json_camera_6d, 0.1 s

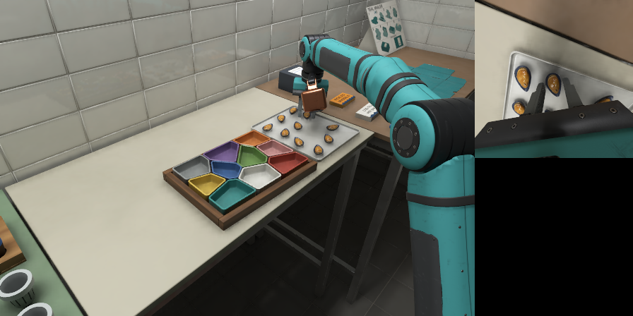R 241 -153 1144, -1 83 56, 98 12 -17, 36. Camera 539, 0 -82 -57
{"arm": {"position": [0.241, -0.153, 1.144], "rotation": [0.208, -0.551, 0.808, 0.978, 0.121, -0.169], "gripper": 0.036}}

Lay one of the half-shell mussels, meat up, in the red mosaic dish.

{"arm": {"position": [0.241, -0.152, 1.144], "rotation": [0.208, -0.551, 0.808, 0.978, 0.121, -0.169], "gripper": 0.033}}
